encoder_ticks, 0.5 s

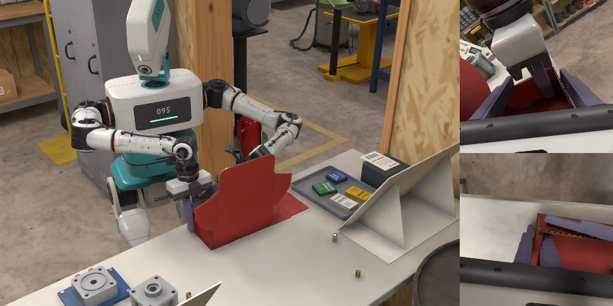R joints 104 13 -101 73 101 -83 -131, 547 -41 841, 11 2 -99, -18 98 -1, 13. L joints 74 38 -73 90 119 -42 -68, 549 -27 897, 18 -89 -41, -94 -3 -34, 94. Torso joints 212. Base. Camera 1782 -432 1812, -81 34 -49, 39 92 -2
3233,2192,898,2879,3193,1107,555,13,2886,2483,1219,3076,3402,1568,1273,94,212,0,0,2048

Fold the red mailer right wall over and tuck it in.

3238,2185,908,2857,3201,1092,539,13,2890,2472,1192,3046,3395,1540,1306,93,211,0,0,2048
